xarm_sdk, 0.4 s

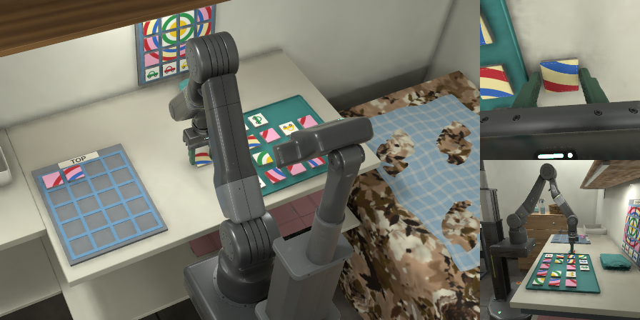R 509 -98 16, 0 1 -100, 3 100 1, 55. Base. Camera -678 526 1473, 57 -37 -74, -47 -88 7
arm.set_servo_cartesian([508.9, -98.4, 15.6, 179.7, 0.2, 178.5])
arm.set_gripper_position(423)
base.move(0.0, 0.0, 0.0)

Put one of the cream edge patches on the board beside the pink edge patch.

arm.set_servo_cartesian([508.5, -98.5, 15.6, 179.7, 0.1, 178.5])
arm.set_gripper_position(374)
base.move(0.0, -0.1, 0.0)
